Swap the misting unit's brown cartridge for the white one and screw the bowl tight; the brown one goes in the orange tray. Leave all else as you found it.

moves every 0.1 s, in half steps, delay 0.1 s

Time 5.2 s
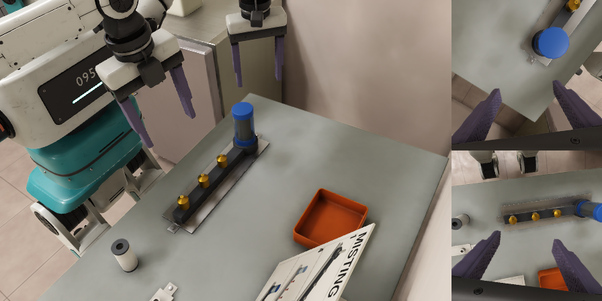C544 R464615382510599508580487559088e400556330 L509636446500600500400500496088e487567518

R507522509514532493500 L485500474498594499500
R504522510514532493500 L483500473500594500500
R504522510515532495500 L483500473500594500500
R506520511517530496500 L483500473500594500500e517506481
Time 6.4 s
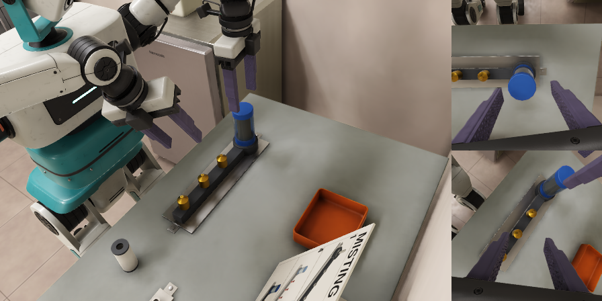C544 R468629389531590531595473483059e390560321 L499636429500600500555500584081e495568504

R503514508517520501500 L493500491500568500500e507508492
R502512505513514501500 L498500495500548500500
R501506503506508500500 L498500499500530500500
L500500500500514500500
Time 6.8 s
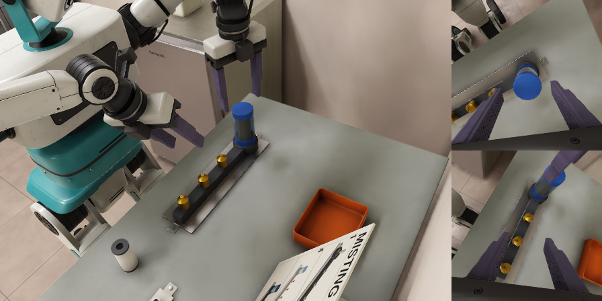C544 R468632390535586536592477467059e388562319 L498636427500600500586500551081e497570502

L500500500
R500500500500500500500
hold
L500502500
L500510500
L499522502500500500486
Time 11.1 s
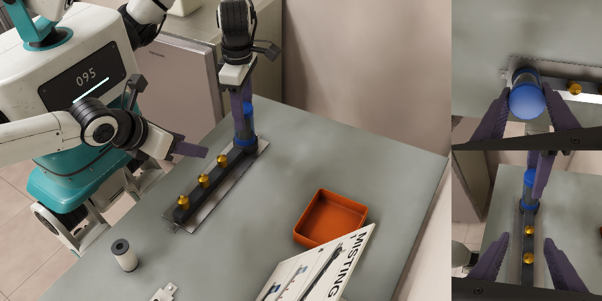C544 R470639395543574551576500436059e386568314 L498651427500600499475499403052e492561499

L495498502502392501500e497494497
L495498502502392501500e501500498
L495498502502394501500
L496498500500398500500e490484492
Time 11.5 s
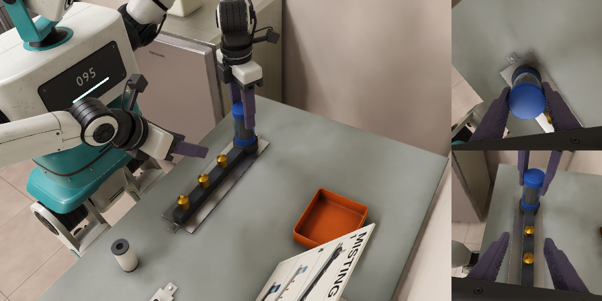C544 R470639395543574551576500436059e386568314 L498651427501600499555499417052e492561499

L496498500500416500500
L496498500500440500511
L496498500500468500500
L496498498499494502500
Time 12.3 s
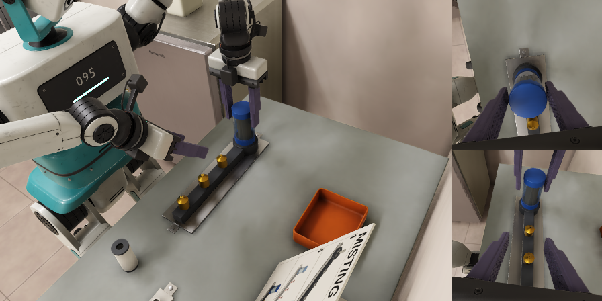C544 R470639395543574551576500436059e386568314 L497651427500600500578500437063e491558498

L500500500500604500500
L500500500500606500500e516528509
L502500501501608498500
L500500500501608498500
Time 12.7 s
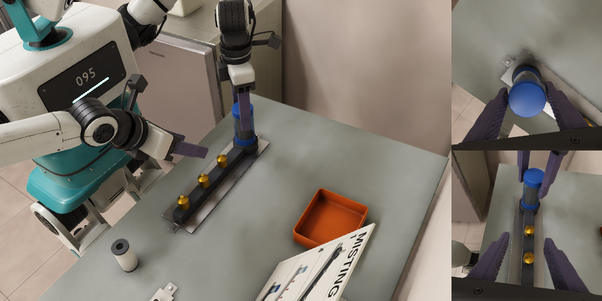C544 R470639395543574551576500436059e386568314 L497651427500600500509500400063e494563500

L500500500502606501500e513524505
L500500500502606501500
L500500500500606500500
L500500500500606500500
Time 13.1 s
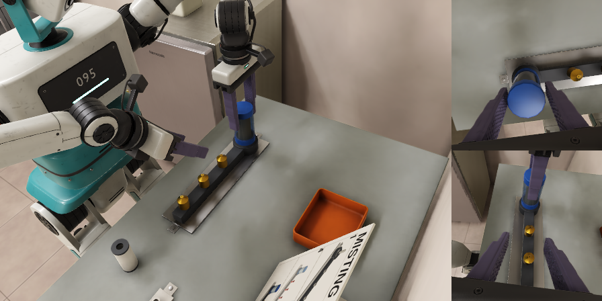C544 R470639395543574551576500436059e386568314 L498651427500600500433500425063e496568501

L500500500500608500500e510520502
L500502500500608500500
L500500500500606500500
L500500500501606498500
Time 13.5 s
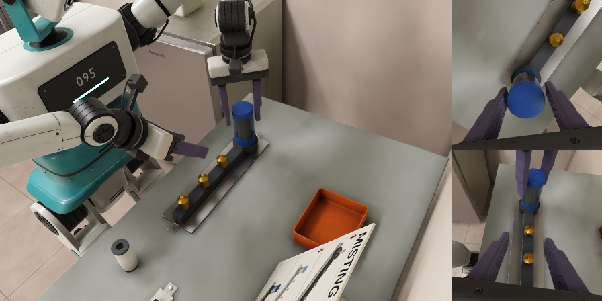C544 R470639395543574551576500436059e386568314 L498651427500600500400500498063e498572502

L500500500501608498500
L500500500500608500500
L500500500500606500500
L500500500500606500500e498494499
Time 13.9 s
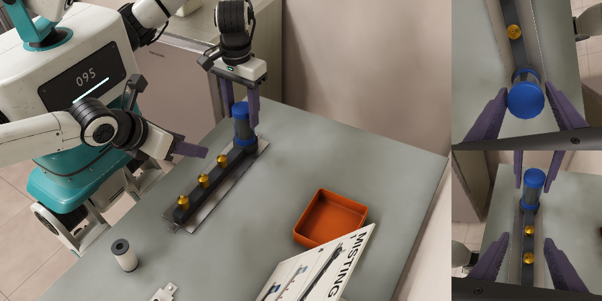C544 R470639395543574551576500436059e386568314 L498651427500600500431501572063e499574502

L500500500502606501500
L500500500500606500500
L500500500500608500500e497498501
L500500500500608500500
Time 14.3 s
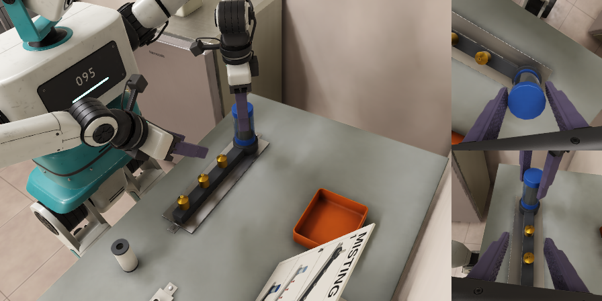C544 R470639395543574551576500436059e386568314 L498651427500600500505500600063e499574502

L500500500500606500500
L500500500500602500500
L500500500500584500500e496490498
L500500500500562500460
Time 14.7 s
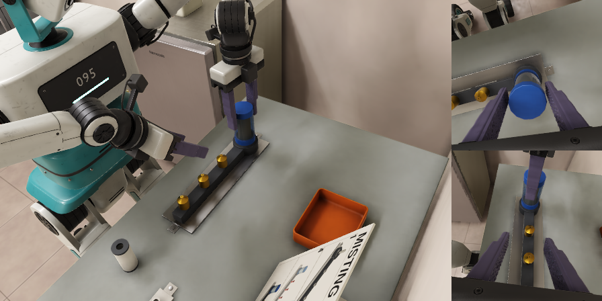C544 R470639395543574551576500436059e386568314 L498651427500600500575500567063e500575502

L500500500500536500460
L500500500500514500460
hold
hold
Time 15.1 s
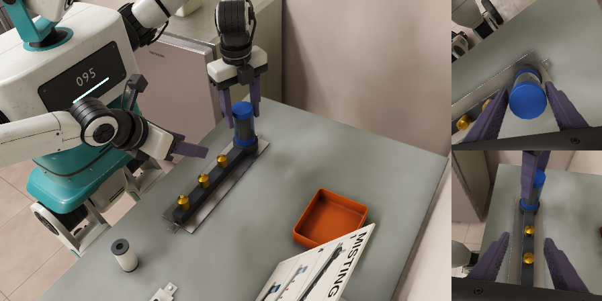C544 R470639395543574551576500436059e386568314 L498651427500600500588500548053e499574502

L498500499500500500490
L498500499500500500490
L498500499500500500490
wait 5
L498500499500478500500
L498500499500450500500
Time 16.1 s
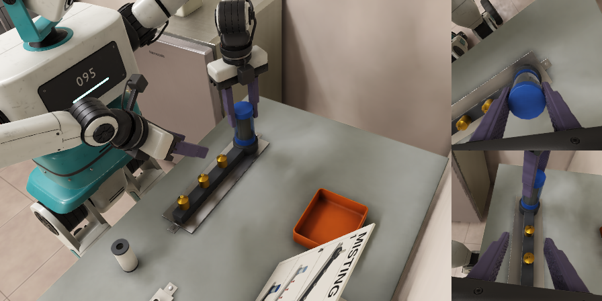C544 R470639395543574551576500436059e386568314 L498651427500600500587500549051e499574502

L498500499500422500500
L498500499498402499500
L498500499498396499500
L500500500498394499500
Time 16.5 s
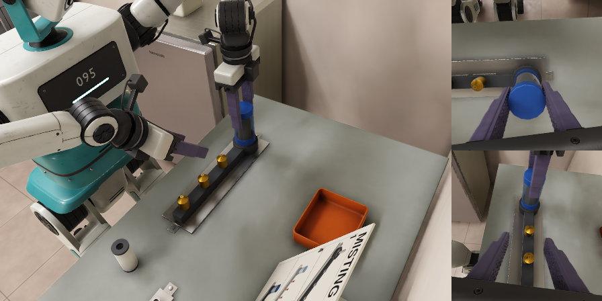C544 R470639395543574551576500436059e386568314 L498651427500600500541500591051e498570501

L500500500498392499500
L500500500498392499500e492484499
L499500502498392499500
L499500502498392499500
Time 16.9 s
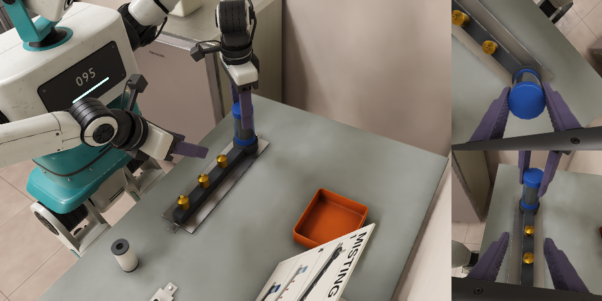C544 R470639395543574551576500436059e386568314 L498651427500600500461500592051e496566500

L499500502500392500500
L499500502501392498500
L498500504501392498500e488484497
L498500504501392498500e497498503
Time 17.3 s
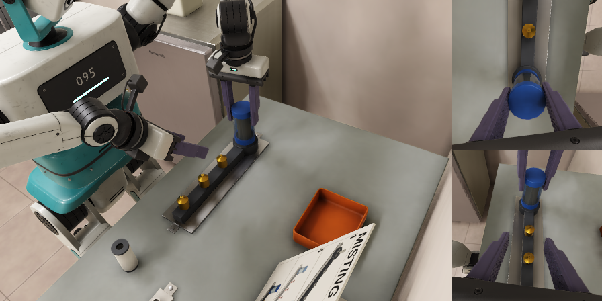C544 R470639395543574551576500436059e386568314 L498651427500600500406500533051e493561499

L498500504501392498500e497496503
L498500504501392498500e499498502
L497500503501394498500e497496501
L497500503501394498500e497496501
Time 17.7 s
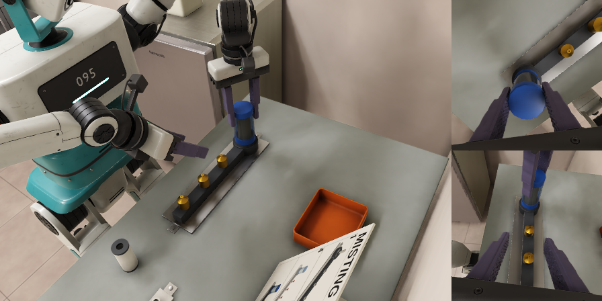C544 R470639395543574551576500436059e386568314 L498650427500600500412500452051e492560499

L497500503500392500500e501504503
L497500503500392500500e499500502
L495500502500392500500e500500500
L495500502500392500500e500500500
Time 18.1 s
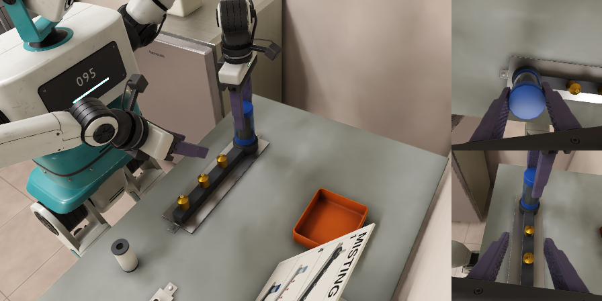C544 R470639395543574551576500436059e386568314 L498650427500600500476500403051e492560499

L495500502500394500500e500500500
L495500502500394500500e498498499
L496500500500392500500e500500500
L496500500500396500500e500500500
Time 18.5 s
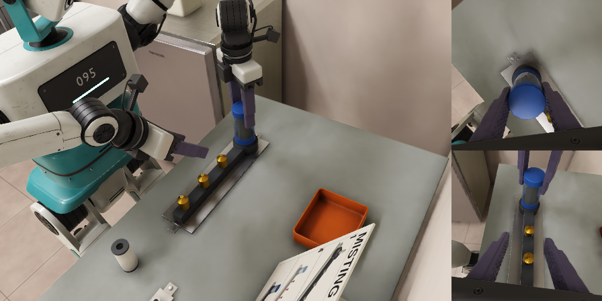C544 R470639395543574551576500436059e386568314 L498650427500600500555500416051e492560499

L496500500500416500500
L496500500500440500511
L496500500500468500500
L496500498500496500500
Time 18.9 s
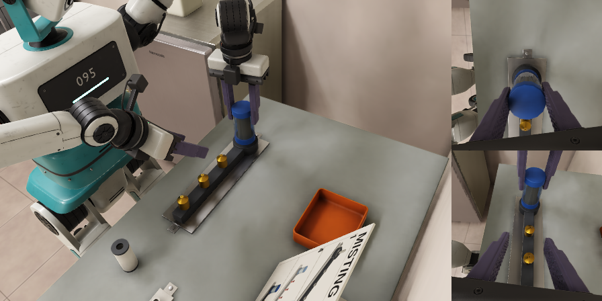C544 R470639395543574551576500436059e386568314 L498650427500600500591500459051e491558498

L496500498500524500500
L496500498500548500500
L500500500500576500500e516524509
L500500500500596500500
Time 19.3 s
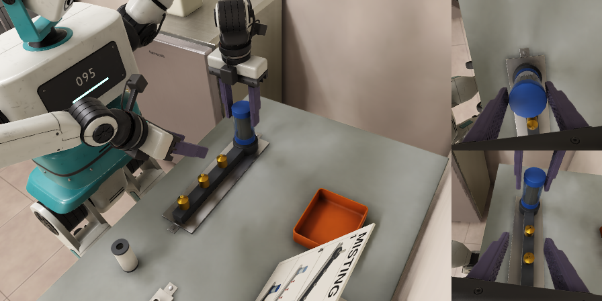C544 R470639395543574551576500436059e386568314 L497650427500600500578500438062e491559498

L500500500500604500500
L500500500500606500500
L500500500500606500500e513526505
L500500500500606500500
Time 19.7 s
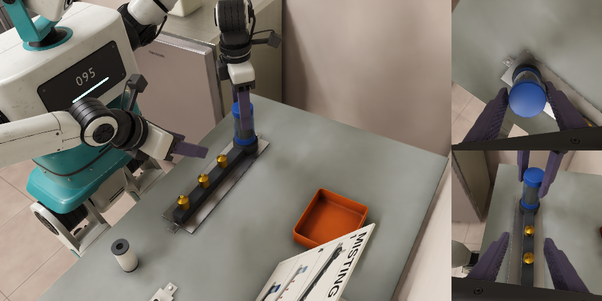C544 R470639395543574551576500436059e386568314 L497650427500600499510499401062e494564500

L502500501501606498500
L502500501501606498500e510520502
L500500500502606501500
L500500500502606501500
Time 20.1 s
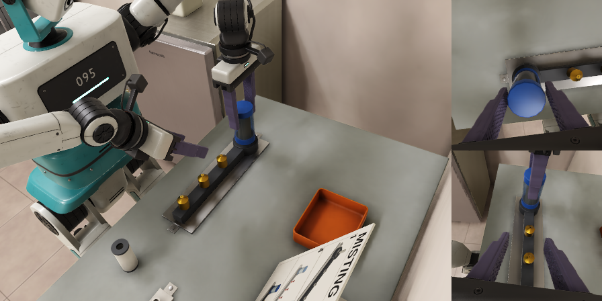C544 R470639395543574551576500436059e386568314 L498650427500600500434500424062e497569502

L500500500500606500500e508518501
L498500499500606500500
L500500500500606500500
L500500500500606500500e500500500
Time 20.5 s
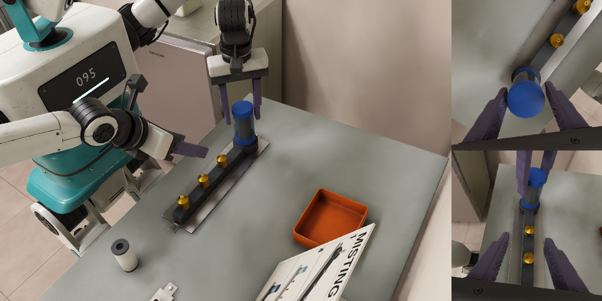C544 R470639395543574551576500436059e386568314 L498650427500600500400500496062e499573502

L500500500500606500500
L500500500501606498500
L500500500501606498500
L500500500500606500500e497496501
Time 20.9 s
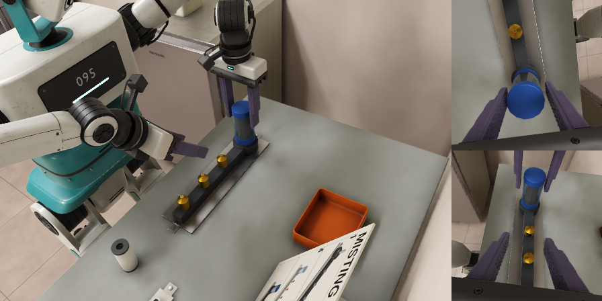C544 R470639395543574551576500436059e386568314 L498650427501600500429500570062e499574502

L500500500500606500500
L500500500500606500500e500498500
L500500500500606500500
L500500500500602500500
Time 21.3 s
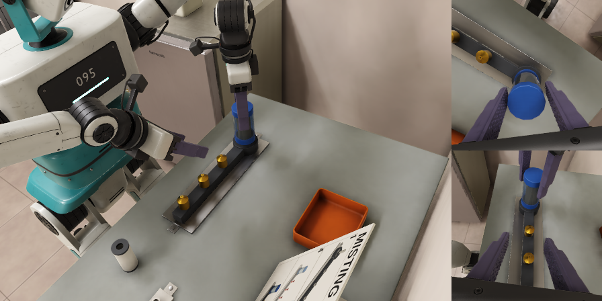C544 R470639395543574551576500436059e386568314 L497650427500600500502500600062e499574502

L500500500500584500500
L500500500500560500460e498496499
L500500500500534500460
L500500500500514500460
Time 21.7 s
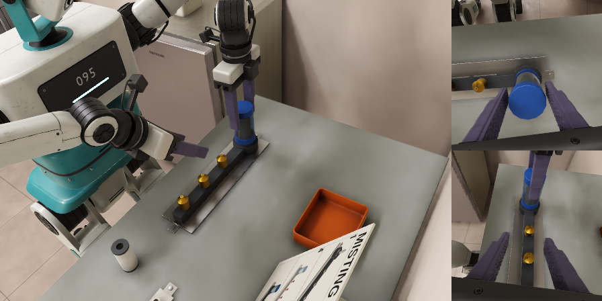C544 R470639395543574551576500436059e386568314 L498650427500600500556500583062e499574502

L500500500500504500460
L500500500500502500490
L500500500500500500490
L500500500500500500490
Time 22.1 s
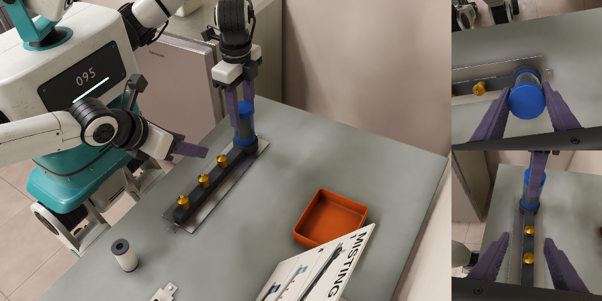C544 R470639395543574551576500436059e386568314 L498650427500600500559500581051e499574502

hold
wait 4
L500500500500476500500
L500500500500450500500
L500500500500424500500
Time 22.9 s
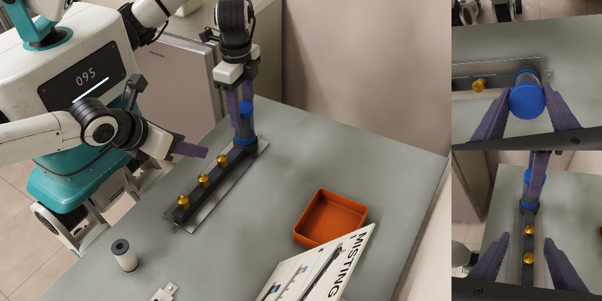C544 R470639395543574551576500436059e386568314 L498650427500600500548500588051e499573502

L500500500500404500500
L500500500500396500500
L500500500500392500500e492484499
L501500503500392500500
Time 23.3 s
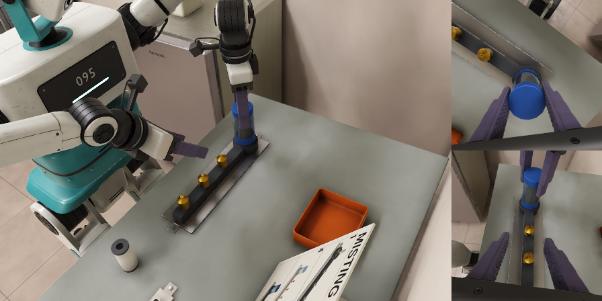C544 R470639395543574551576500436059e386568314 L497650427500600500478500597051e497569501

L501500503500394500500
L501500503498394499500
L500500504498392499500e489484500
L498500504498392499500
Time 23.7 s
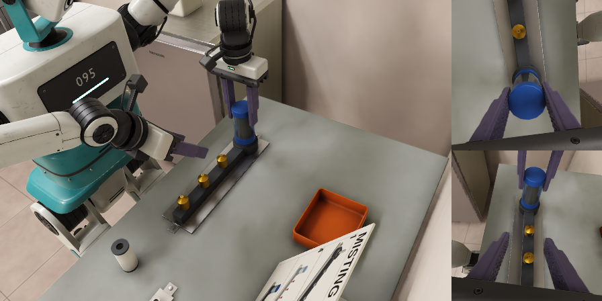C544 R470639395543574551576500436059e386568314 L498650427500600500413500550051e495565500

L498500504498394499500
L498500506500394500500
L498500506500392500500e493490501
L496500505500392500500e497498503
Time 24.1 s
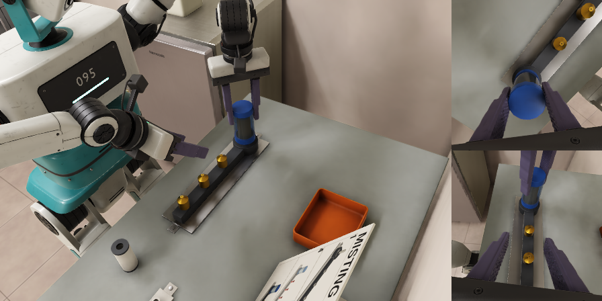C544 R470639395543574551576500436059e386568314 L498650427500600500405500470051e492560499

L496500505500394500500e498500504
L496500505500394500500e498500504
L494500504500394500500e501502503
L494500504500394500500e497498501
